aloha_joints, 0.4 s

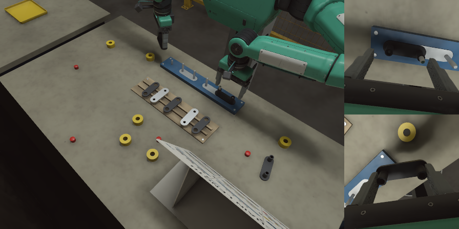R joints 106 47 -109 141 -90 78 -57, 362 -171 114, 1 -1 -100, -52 -85 1, 78. L joints 95 52 -105 139 -97 80 -92, 371 188 77, -1 -1 -100, 1 -100 1, 92. Torso joints 624. Base. Camera 987 446 742, -45 -40 -80, -68 73 2
[1.650, 0.907, -1.830, 2.427, -1.685, 1.400, -1.611, 0.84, 1.849, 0.820, -1.907, 2.458, -1.565, 1.356, -0.986, 0.71, 0.624, 0.000, 0.000, 0.000]

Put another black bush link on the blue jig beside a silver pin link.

[1.740, 1.100, -1.817, 2.350, -1.578, 1.445, -1.466, 0.88, 1.810, 0.555, -1.865, 2.356, -1.557, 1.322, -1.335, 0.61, 0.621, 0.000, 0.000, 0.000]
